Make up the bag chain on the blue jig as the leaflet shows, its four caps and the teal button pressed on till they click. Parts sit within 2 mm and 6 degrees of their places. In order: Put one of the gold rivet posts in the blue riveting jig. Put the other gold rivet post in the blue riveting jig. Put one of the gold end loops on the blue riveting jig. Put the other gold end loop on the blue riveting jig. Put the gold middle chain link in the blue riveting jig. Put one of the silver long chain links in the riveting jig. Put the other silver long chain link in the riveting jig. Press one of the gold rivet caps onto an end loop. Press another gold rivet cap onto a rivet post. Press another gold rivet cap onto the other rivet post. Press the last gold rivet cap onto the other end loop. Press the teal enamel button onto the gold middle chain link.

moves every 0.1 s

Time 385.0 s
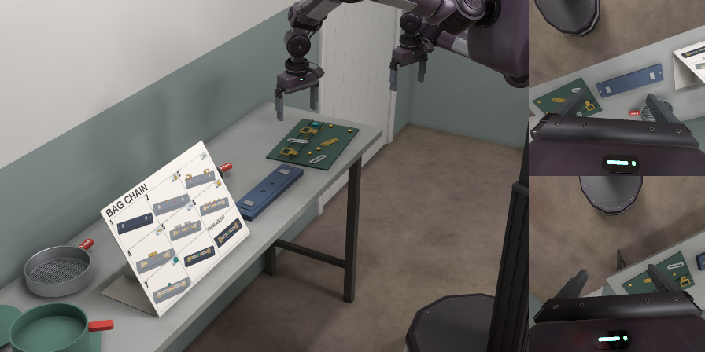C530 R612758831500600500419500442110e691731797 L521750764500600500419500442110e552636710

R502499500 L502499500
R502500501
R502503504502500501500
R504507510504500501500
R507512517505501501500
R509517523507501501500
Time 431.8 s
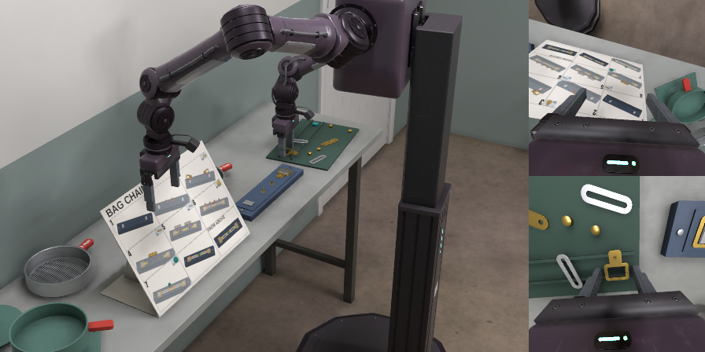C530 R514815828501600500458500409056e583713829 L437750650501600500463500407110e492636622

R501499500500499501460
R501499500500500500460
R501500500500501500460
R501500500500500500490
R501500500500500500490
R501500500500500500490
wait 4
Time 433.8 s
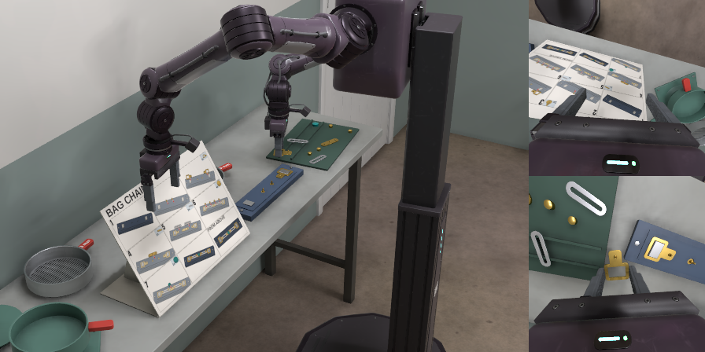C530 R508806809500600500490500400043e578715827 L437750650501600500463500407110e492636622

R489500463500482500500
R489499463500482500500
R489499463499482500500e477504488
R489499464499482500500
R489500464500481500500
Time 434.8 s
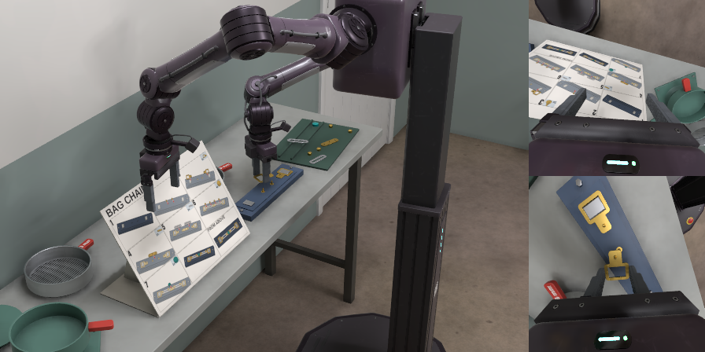C530 R494807770500600500555500416043e554720809 L437750650501600500463500407110e492636622

R489499463500482500500
R489499465500482500500
R490499468499483500500
R492499472499486501500
R495501479500490501500
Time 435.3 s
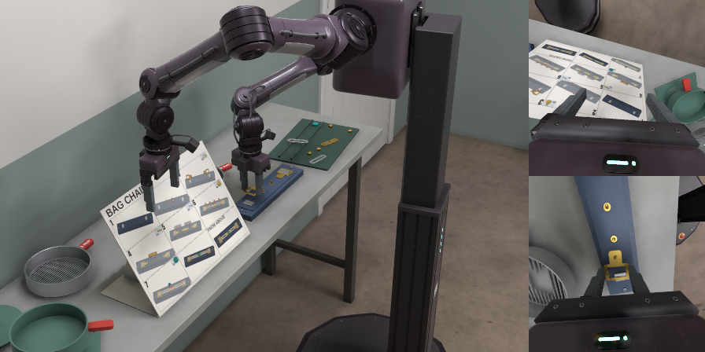C530 R486807749500600500581500441043e543718797 L437750649501600500463500407110e492636622

R497504485500492500500
R498506490500495500500
R499507495500497500500
R500506498
R501504500
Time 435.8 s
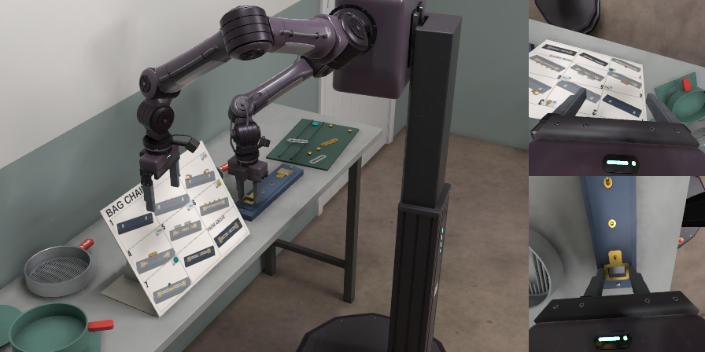C530 R485810744501600500586500449043e540718792 L437750650501600500463500407110e492636622

hold
hold
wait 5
R501500501
R501501501
R501502501
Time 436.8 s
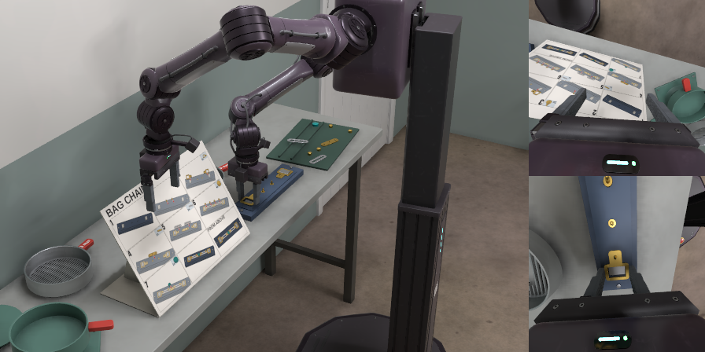C530 R485811744500600500586500449043e540718791 L437750650501600500463500407110e492636622

R501503501
R502503500
R502503500
R501503501
hold
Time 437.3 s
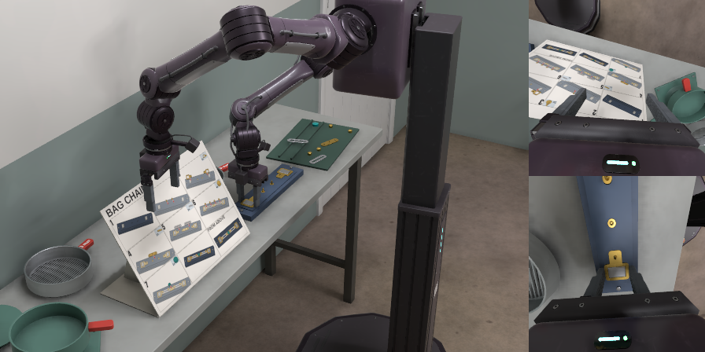C530 R485813744500600500586500449043e540718791 L437750650501600500463500407110e492636622

R501500501
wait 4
R502500501500500500510
R502500501500500500508
hold
hold
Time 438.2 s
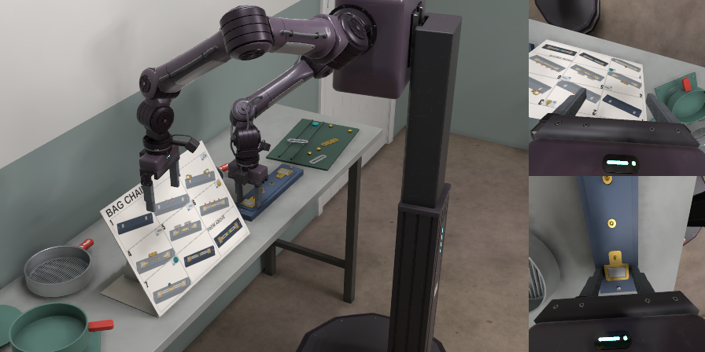C530 R485813744500600500586500449053e540718791 L437750650501600500463500407110e492636622

R501498500
R501493500
R502488503
R506486508
R512488516500502500483
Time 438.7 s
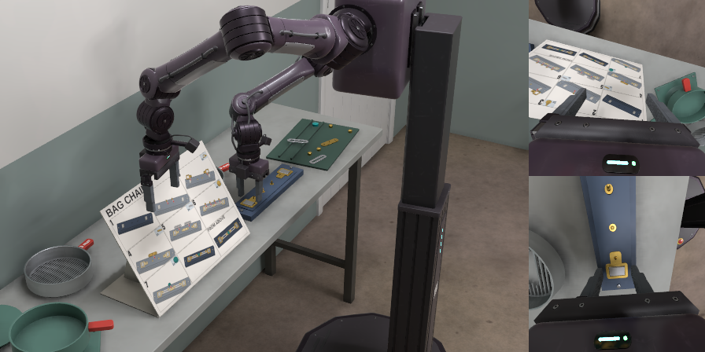C530 R486808746500600500586500448044e541718794 L437750649501600500463500407110e492636622

R517491526500503500500
R523495535500503500500
R527498542500504500500e525498537
R530499545500505500500
R530500545499505500500
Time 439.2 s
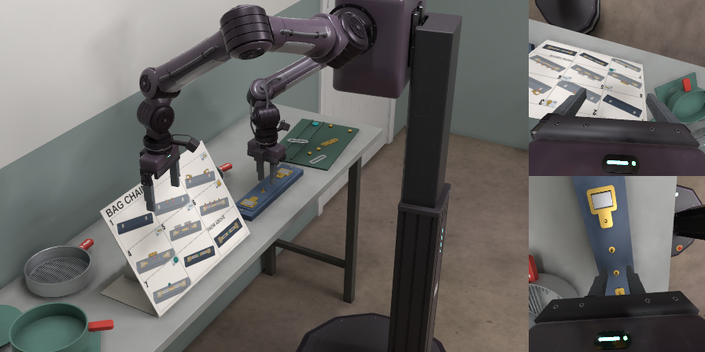C530 R500807767500600500581500442034e554718812 L437750650501600500463500407110e492636622

R530500546500505500500
R530500546500505500500
R530500546500504500500
R530500546500504500500
R530500546500505500500
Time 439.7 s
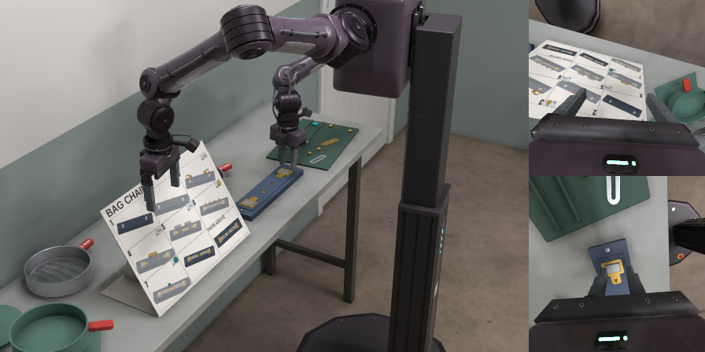C530 R515807790500600500576500436034e574711829 L437750650501600500463500407110e492636622

R529500546500505500500
R529500546500504500500
R530499546500505500500
R530499546500505500500
R530500546500505500500
